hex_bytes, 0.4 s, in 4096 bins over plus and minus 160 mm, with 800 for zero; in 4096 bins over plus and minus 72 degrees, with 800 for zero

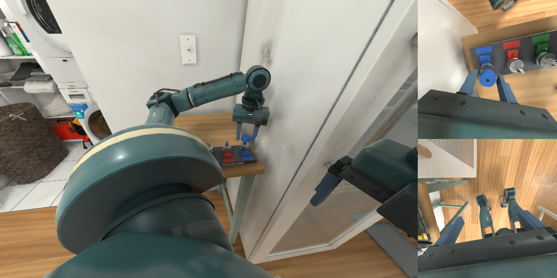R 205 212 72, 0 100 0, 43 0 -90, 110. L 137 302 421, 0 100 0, -96 0 29, 44. Base. Head 65 36. Camera 379, 0 59 81, 100 0 0

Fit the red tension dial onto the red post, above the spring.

8008008008008008000007BB97C6448027FE7319A8800800800800800
